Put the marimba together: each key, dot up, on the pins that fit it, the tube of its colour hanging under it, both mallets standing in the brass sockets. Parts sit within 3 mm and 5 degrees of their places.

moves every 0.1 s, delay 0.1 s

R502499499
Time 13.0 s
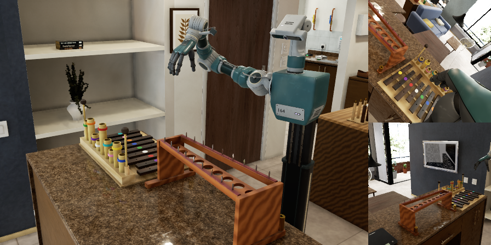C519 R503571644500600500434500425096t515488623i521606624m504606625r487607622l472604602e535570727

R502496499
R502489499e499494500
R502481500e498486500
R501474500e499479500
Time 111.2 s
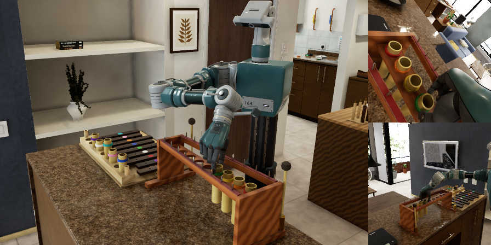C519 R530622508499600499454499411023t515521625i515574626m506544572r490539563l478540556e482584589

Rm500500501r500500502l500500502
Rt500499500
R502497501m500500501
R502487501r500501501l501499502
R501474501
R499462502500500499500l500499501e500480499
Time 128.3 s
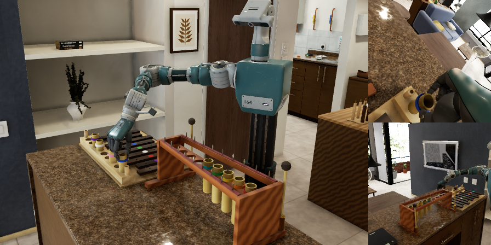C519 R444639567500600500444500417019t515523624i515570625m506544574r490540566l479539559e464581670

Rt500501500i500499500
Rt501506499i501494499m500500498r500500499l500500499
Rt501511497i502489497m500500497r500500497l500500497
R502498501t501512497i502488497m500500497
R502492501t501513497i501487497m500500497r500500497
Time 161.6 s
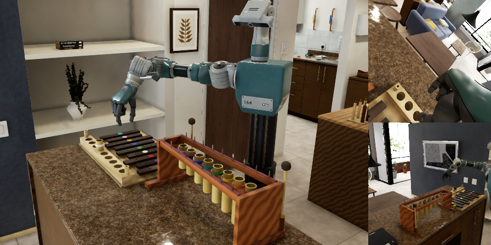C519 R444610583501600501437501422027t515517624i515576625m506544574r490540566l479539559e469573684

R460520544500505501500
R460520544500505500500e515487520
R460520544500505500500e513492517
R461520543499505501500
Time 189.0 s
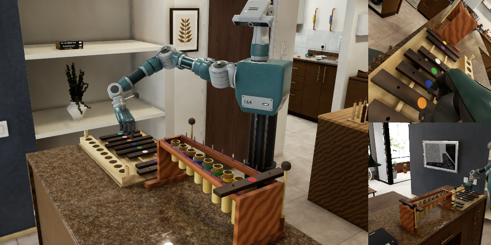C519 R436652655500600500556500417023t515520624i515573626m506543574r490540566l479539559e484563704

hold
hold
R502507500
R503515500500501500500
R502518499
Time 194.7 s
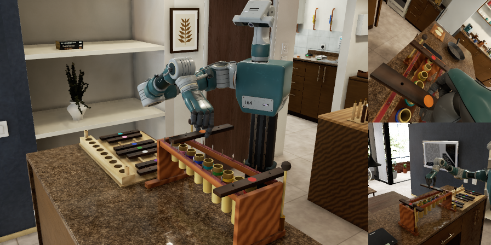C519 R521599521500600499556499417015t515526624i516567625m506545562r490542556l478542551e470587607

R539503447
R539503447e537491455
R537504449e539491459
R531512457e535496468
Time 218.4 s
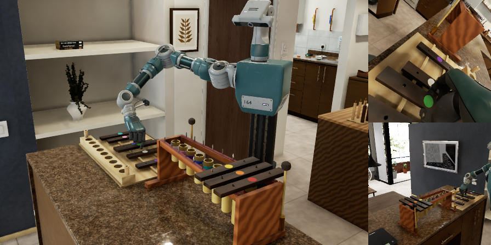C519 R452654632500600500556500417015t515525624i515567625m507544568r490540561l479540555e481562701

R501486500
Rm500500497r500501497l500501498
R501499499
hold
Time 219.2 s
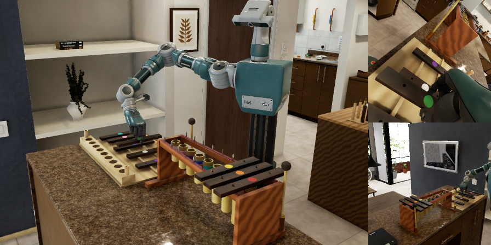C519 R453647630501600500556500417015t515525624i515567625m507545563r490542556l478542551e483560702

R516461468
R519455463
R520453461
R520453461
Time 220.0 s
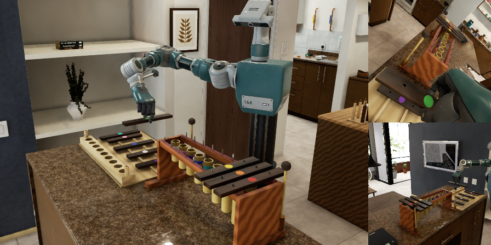C519 R467611601501600500556499417015t515526624i515567625m507545563r490543556l478542551e479562697

R524460457
R529471453
R533482449
R537493448e480528441
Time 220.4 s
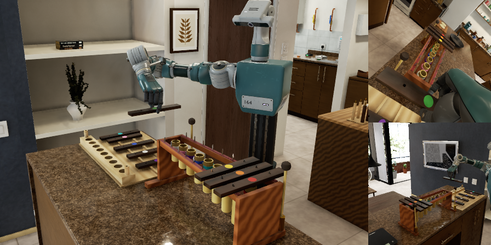C519 R477597583501600500556499417015t515526624i515567625m507545563r490543556l478542551e467574681

R539499448e486522439
R540503449e491518440
R540504449e496517438
R539503449e501513438
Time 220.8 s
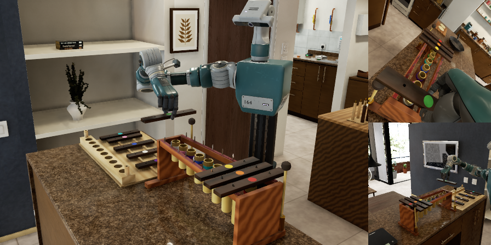C519 R492597561501600500556500417015t515526624i515567625m507545563r490543556l478542551e461584654

R539503448e505508440
R538503448
R539503449
R539504449
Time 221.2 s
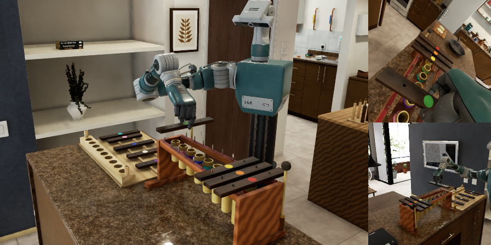C519 R507599540501600500556500417015t515526624i515567625m507545563r490543556l478542551e463588628

R539504449
R538503449
R536505451
R530512459
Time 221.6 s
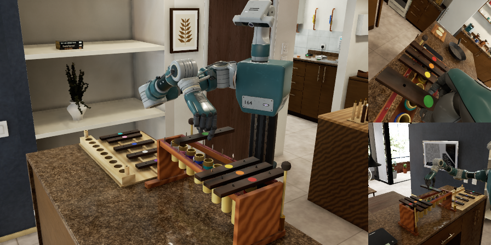C519 R523600519501600500556500417015t515526624i515567625m507545563r490543556l478542551e471588604

R523520470
R512523484e508508492
R504521495
R500513500
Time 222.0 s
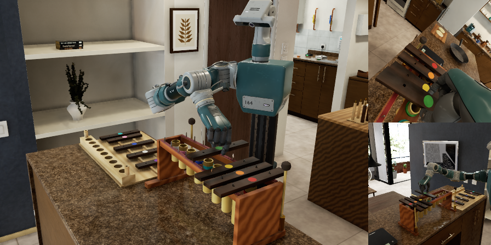C519 R531608507501600500556500417015t515526624i515567625m507545563r490543556l478542551e479589593

hold
hold
hold
hold
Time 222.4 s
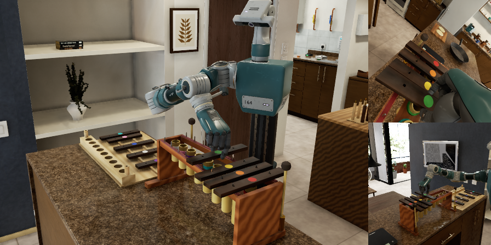C519 R531610507501600499556499417015t515526624i515567625m507545563r490543556l478542551e479591594

hold
R501500502
hold
hold
hold
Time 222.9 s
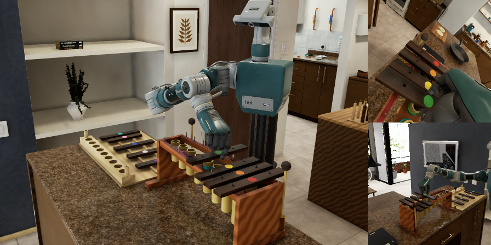C519 R531610508501600499556499417015t515526624i515567625m507545563r490543556l478542551e479591594

R503500501
R503502501500501500500
R503503501
R502503501
R502503501
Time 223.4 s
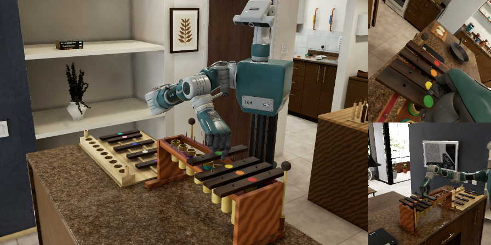C519 R531611508501600500555499417015t515526624i515567625m507545563r490543556l478542551e479592595

R501503500
R501504500t502517496
R502505500
hold
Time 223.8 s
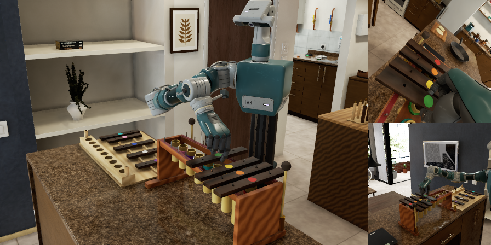C519 R531613508501600499555499417015t515526624i515567625m507545563r490543556l478542551e479593595

hold
R502499501
hold
R502500501
R502505501
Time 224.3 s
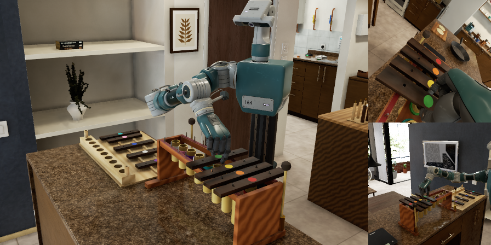C519 R531614508501600499555499417015t515525624i515567625m507545563r490543556l478542551e479593595

R501510501500499500500t502513497i502488497
R501508501t500504499i500496499
Rt500499500i500501500
Rt500499500i500501500
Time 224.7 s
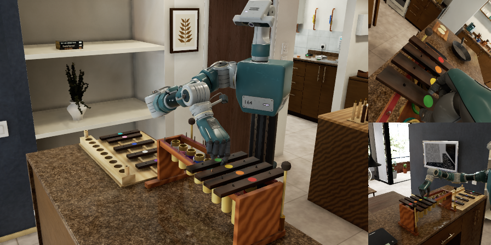C519 R531617508501600500556499417016t516525624i515568625m507545563r490543556l478542551e479595596

Rt500498500i500501500
Rt500498500i500502500
Rt500498500
Rm500500501
Ri500501500m500499505r500499502l500499501
Ri500501500m500499506
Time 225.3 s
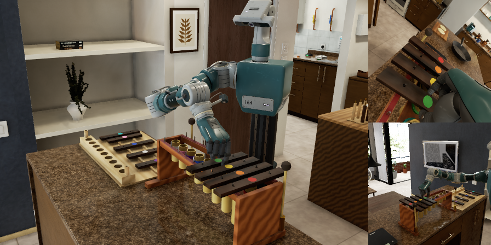C519 R531616508501600499556499417021t515522624i515571625m507545563r490543556l478542551e479595596

Rl500499501
Ri500501500r500500502l500500501
Rl500500502
Ri500501500
R502498500r500500502
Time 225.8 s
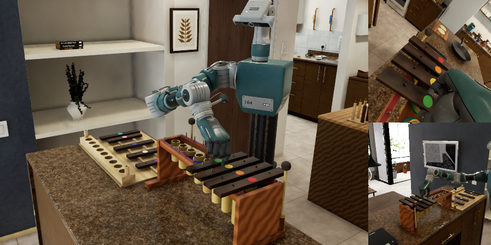C519 R531616508501600499556499417021t515522624i515571625m507544569r490542558l478541552e479595596

R502488500i500501500l501500502
R501476503500500501500r500499501
R494469515m500500502r500499503l501499503
R484471529501500501500t500499500i500501500m500500504r500498503l501498503
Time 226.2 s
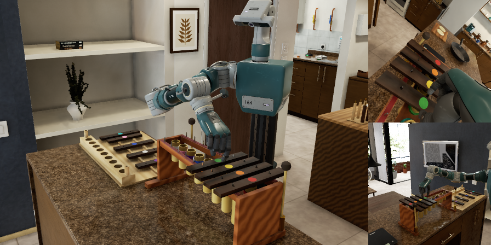C519 R531610508500600500556499417021t515522624i515572625m507544569r490542561l478541555e479592595

R474482544m499500504r500498503
R468493553m499500503r500500502l500500502
R466500558r500500502l500500502
R466500558m500500501e476500562
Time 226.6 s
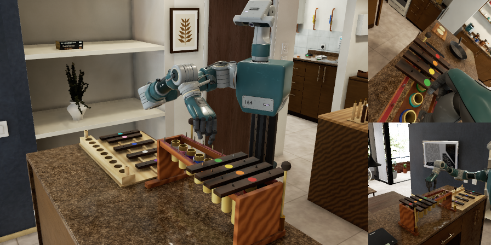C519 R519604527500600500556500417022t515521624i515573625m506543573r490540564l479539558e470590608

R467500557m500500501r500500501e480496565
R467500557
R466500558
R466500558
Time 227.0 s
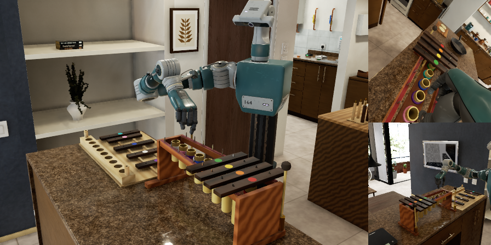C519 R504604550500600500556500417022t515521624i515573625m506543574r490540566l479539559e462589634

R466500558
R466500558500500500500
R466501558
R466503557
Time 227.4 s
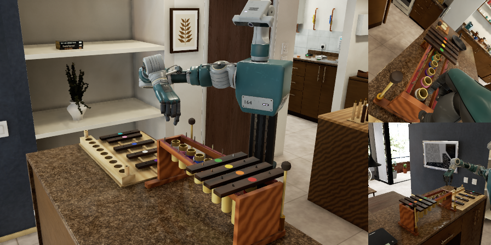C519 R490604574500600499556499417023t515521624i515573625m506543574r490540566l479539559e462582665

R466507556
R465511555e535458555
R465516555e534467543
R466519554
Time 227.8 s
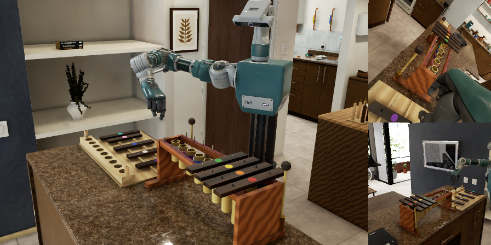C519 R475608597500600499556499417023t515521624i515573625m506543574r490540566l479539559e474565692

R466521554
R466521553
R466521553
R467521553
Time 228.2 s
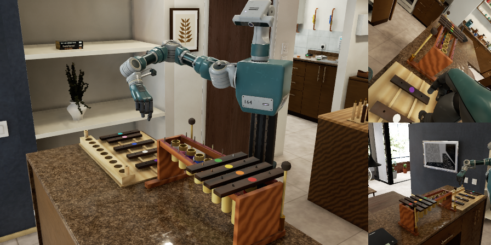C519 R460616619501600499556499417023t515521624i515573625m506543574r490540566l479539559e486556704

R467522553
R466522553
R466522553
R466521553
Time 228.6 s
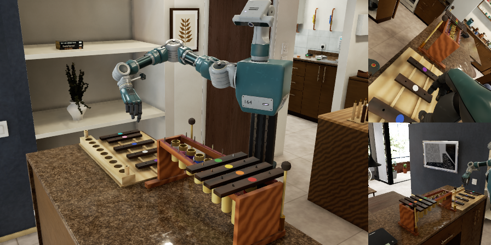C519 R448625638500600499556499417023t515521624i515573625m506543574r490540566l479539559e490556708

R467521552
R467521552
R467522551
R468523548
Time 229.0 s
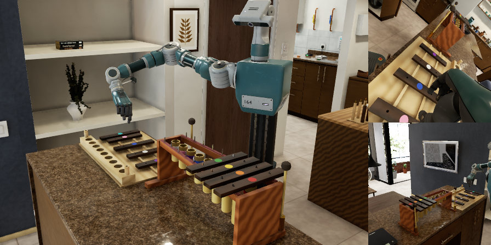C519 R431635663501600499556499417023t515521624i515573625m506543574r490540566l479539559e488560707

R475528538
R483533525
R492531511
R498525503
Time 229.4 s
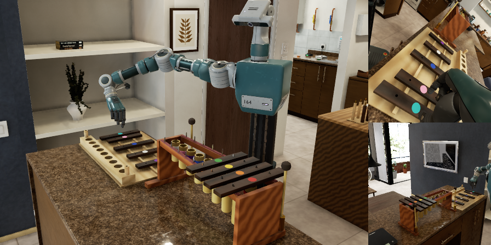C519 R422645677501600499556499417023t515521624i515573625m506543574r490540566l479539559e480567701

R502514500
hold
hold
hold
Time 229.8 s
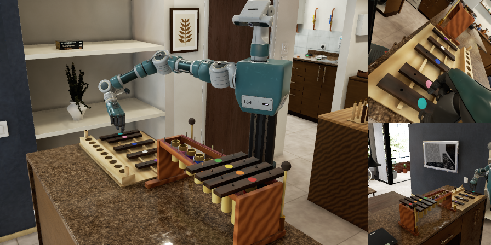C519 R421652678500600499556499417023t515521624i515573625m506543574r490540566l479539559e478569698

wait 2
R502499498
hold
R502499498
hold
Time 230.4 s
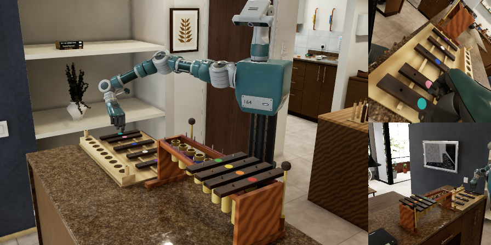C519 R421652678500600500556500417023t515521624i515573625m506543574r490540566l479539559e478569698

hold
R502507499
R502514499
R501517499
R502515499
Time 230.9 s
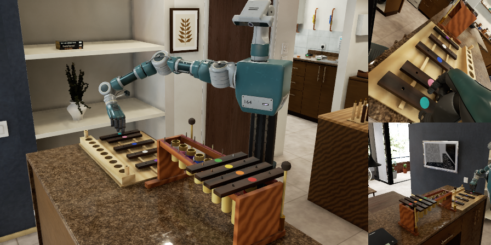C519 R421655678500600500556500417023t515521624i515573625m506543574r490540566l479539559e477570697

R502509499
hold
hold
Rt500502500i500498500
Rt500505500i500496500
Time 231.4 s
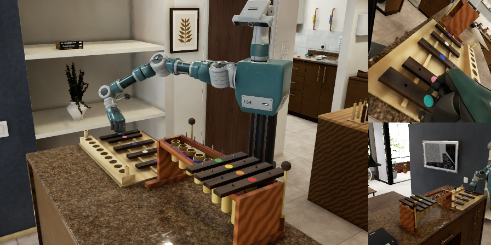C519 R421659678500600500556500417022t515521624i515573625m506543574r490540566l479539559e475572695

Ri500496500
Rt500504500i500496500
Rt500501500i500495500
Ri500499500
Rt500507498i500493498m500500499r500500499l500500499
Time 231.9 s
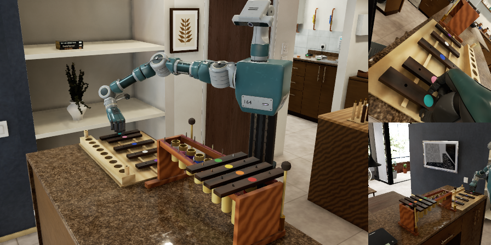C519 R421659678500600500556500417017t515524624i515569626m506543574r490540566l479539559e475572695

Rt501514497i502488497m500500497r500500497l500500497
R502497500t501517495i502484495l501500497
R502488499t501516496m500500497r500500497
R503478499t501516496i502483496m500500497r500500497l501501497
R503474499i502484496m500500497
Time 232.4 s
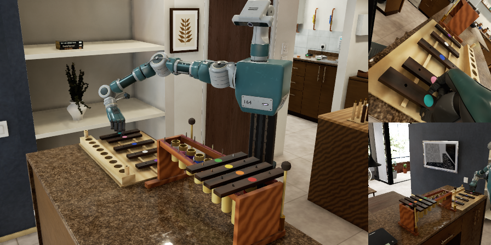C519 R421659678500600500556500417014t515526624i516568625m506543571r490540563l479539557e476571696

R503477500m500500497r500500497
R502486500m500500497r500500497l500500498
hold
Rm500500497r500501498l500501498
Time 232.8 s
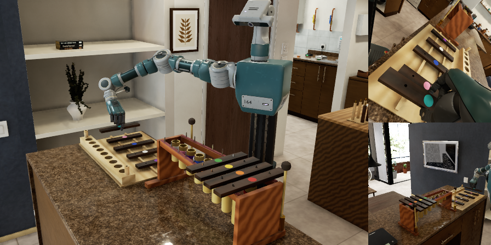C519 R421650678500600500556500417014t515526624i515568625m506543567r490540560l479540554e479568699

hold
R503498497
R508493490m500501498r499501499l500501499
R513487480
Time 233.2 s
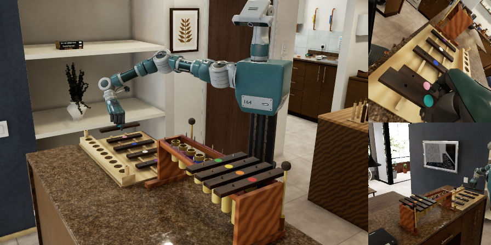C519 R421649678500600500556500417014t515526624i515568625m506543564r491541557l479541552e479568699

R520480468
R526474458m500501500r500501499
R529470452
R530469450
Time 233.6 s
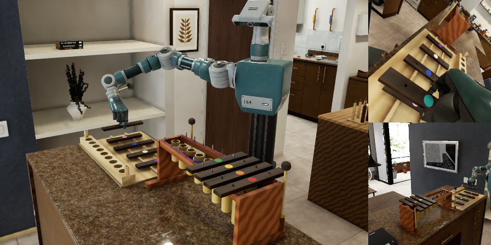C519 R427644668500600500556500417015t515526624i515568625m506544563r490542557l478541551e484564705

R530470449499501499500
R530470449e502492500
R530469449499500499500e500493498
R530469448
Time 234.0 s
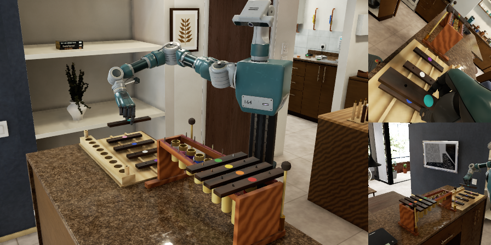C519 R440630645500600500555500417015t515526624i515568625m506545563r490542556l478542551e488559707

R530469448
R530469449
R530469449
R531469449
